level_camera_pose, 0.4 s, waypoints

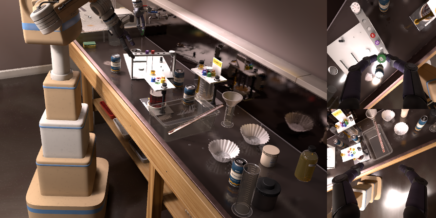R -97 573 1484, 53 82 19, 7 18 -98, 84, tips 0 -51 146, 0 50 146. L -86 723 2212, 20 98 -6, -29 0 -96, 16, tips 0 17 145, 0 -16 146. Base. Camera 1059, 3 50 86, 100 -7 0
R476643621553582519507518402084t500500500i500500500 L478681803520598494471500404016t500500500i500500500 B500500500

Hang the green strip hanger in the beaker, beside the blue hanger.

R476643621553582519507519402084 L482668788521598496479501402001t500485494i500525488
